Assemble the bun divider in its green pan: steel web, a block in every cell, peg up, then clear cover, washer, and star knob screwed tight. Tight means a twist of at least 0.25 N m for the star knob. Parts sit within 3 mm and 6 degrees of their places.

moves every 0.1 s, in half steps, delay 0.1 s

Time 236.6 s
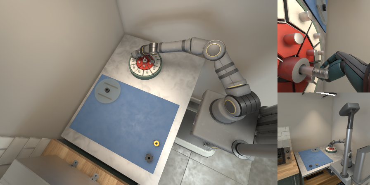C568 R480698400488580558401495485004t513526605i514550605m505537558e579634349

R500498500502500501500t500501500i500499500
Rt500499500i500501500
R500496500t500498500i500502500
R498490499t500498500i500502500
R494472492t500497500i500503500
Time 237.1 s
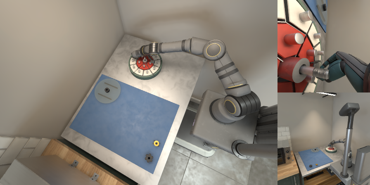C568 R480697400487580559401495485006t513525605i514551606m505537558e579633349

R484456478498504499500t500494500i500506500m500500501
R466456455488512498500i499507500m500500502
R450468435478520497500m500499503
R445484431470526496500t500499500m500499503
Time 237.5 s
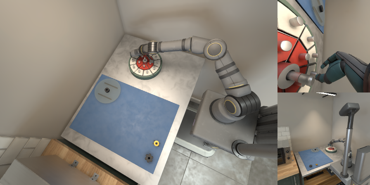C568 R478692397489581558401495487014t513520605i513556606m505537558e578630347

R449492437465530497500m500500502
R455496445464532501500t500495500i500506500
R456498448463534503500t500491500i500510500m500501501
R456500448463534503500
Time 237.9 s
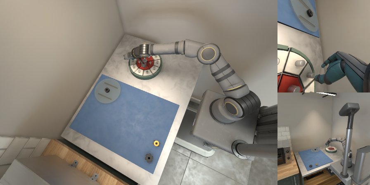C568 R470690386498590543400496504018t513518605i513560606m506536561e569630343

R457500450463534505500t500495499
R459500451464532507500
R459500451465532510500
R459500451465532512500
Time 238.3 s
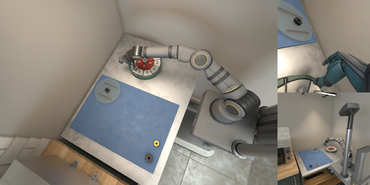C568 R463691377502597523403497524030t513511604i513569606m505537562e562634338

R459500451467534512500
R461500451466534514500
R461502451468534515500
R461502453467532517500
